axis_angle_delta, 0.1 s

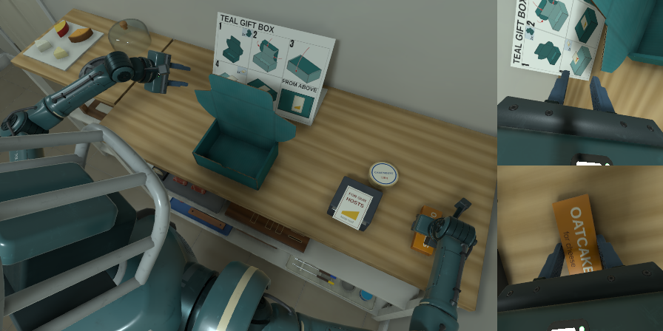R 490 -582 875, 37 -3 -93, -6 -100 0, 53. L 597 233 1107, 67 -35 -65, -70 -1 -71, 36. Base. Camera 55 -288 1778, 42 27 -87, 41 -91 -8

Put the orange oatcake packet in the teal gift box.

right position: 0.0 0.0 0.0; rotation: -0.71 0.39 -0.59 0.1; gripper: 4.0
base: 0.0 0.0 0.0
